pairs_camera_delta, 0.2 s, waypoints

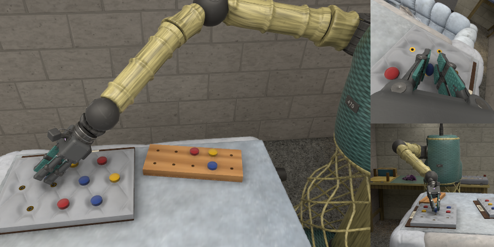R -381 134 825, -71 68 15, -37 -55 75, 19. Camera 681, 0 -80 -60

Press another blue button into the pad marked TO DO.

position x=+0 y=+17 z=+13 rotation rx=+0.0 ry=+0.1 rz=+0.0 grip=-19
